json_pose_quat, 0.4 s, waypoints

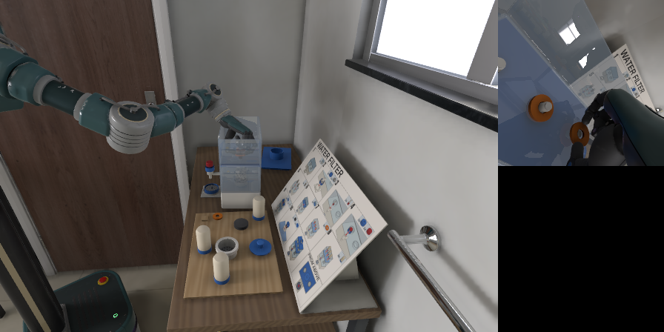R 625 -351 197, -23 -27 -93, 76 -65 0, 16, tips 17 25 107, 17 68 108, 6 44 67, -10 42 60, -21 40 55. Base. Camera 138 -1043 628, 53 70 -49, 80 -60 0
{"arm": {"position": [0.625, -0.351, 0.197], "rotation": [0.077, 0.893, 0.412, -0.165], "gripper": 0.016, "thumb": [0.017, 0.025, 0.107], "index": [0.017, 0.068, 0.108], "middle": [0.006, 0.044, 0.067], "ring": [-0.010, 0.042, 0.060], "little": [-0.021, 0.040, 0.055]}, "base": [0.000, 0.000, 0.000]}

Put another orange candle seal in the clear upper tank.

{"arm": {"position": [0.625, -0.352, 0.194], "gripper": 0.012, "thumb": [0.017, 0.027, 0.106], "index": [0.018, 0.064, 0.107], "middle": [0.006, 0.044, 0.068]}}
